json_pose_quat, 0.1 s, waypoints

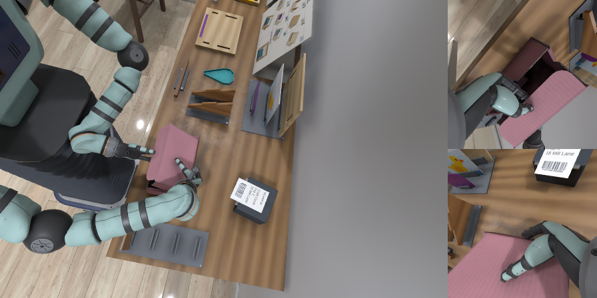R 516 -44 94, -52 75 -42, 65 3 -76, 81, tips 13 -8 104, 18 85 106, 4 87 105. L 403 -32 107, 97 4 26, -26 -1 97, 4, tips 12 -25 105, 18 -42 105, 2 -43 105. Base. Camera 578 -283 840, 6 40 -91, 97 19 14
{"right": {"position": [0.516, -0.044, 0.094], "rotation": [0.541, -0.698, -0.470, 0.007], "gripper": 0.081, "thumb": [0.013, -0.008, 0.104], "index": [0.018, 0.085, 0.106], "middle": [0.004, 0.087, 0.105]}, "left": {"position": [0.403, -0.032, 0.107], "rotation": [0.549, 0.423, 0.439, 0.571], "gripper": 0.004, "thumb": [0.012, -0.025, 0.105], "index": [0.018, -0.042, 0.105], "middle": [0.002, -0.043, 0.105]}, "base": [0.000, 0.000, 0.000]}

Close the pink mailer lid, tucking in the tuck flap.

{"right": {"position": [0.515, -0.044, 0.094], "gripper": 0.066, "thumb": [0.013, -0.007, 0.104], "index": [0.018, 0.086, 0.105], "middle": [0.003, 0.079, 0.106]}, "left": {"position": [0.403, -0.032, 0.102], "rotation": [0.482, 0.499, 0.518, 0.500], "gripper": 0.014, "thumb": [0.013, -0.023, 0.104], "index": [0.018, -0.055, 0.105], "middle": [0.002, -0.053, 0.105]}, "base": [0.001, 0.001, -0.001]}
